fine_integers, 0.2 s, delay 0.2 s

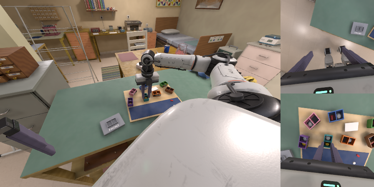R 394 -422 52, 0 0 -100, -57 -82 0, 28. L 350 106 225, 0 0 -100, 0 -100 0, 128. Base. Head -48 43. Camera 125 -62 495, 48 -54 -68, -75 -66 0
39372,-42186,5189,-29943,9433,60,2770,35009,10607,22476,31411,7,-6,12800,0,0,0,-8438,7539

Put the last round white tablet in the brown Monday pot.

37635,-42971,5995,-29985,9299,61,2770,35007,10609,22474,31412,7,-6,12800,-6,1,0,-8426,7539
